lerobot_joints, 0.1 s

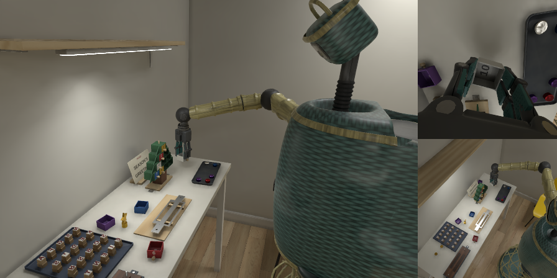R joints 99 61 69 89 -85 -77 -48, 787 -474 88, 1 0 -100, -97 26 0, 49. Torso joints 662. Base. Camera 107 846 722, 35 -87 -34, -92 -38 3
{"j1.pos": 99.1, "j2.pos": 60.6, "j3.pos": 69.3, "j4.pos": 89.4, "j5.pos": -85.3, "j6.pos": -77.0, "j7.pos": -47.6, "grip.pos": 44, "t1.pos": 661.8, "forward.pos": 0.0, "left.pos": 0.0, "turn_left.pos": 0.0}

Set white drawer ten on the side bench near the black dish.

{"j1.pos": 96.8, "j2.pos": 60.5, "j3.pos": 69.0, "j4.pos": 89.1, "j5.pos": -86.3, "j6.pos": -74.7, "j7.pos": -48.1, "grip.pos": 40, "t1.pos": 662.7, "forward.pos": 0.0, "left.pos": 0.0, "turn_left.pos": 0.0}
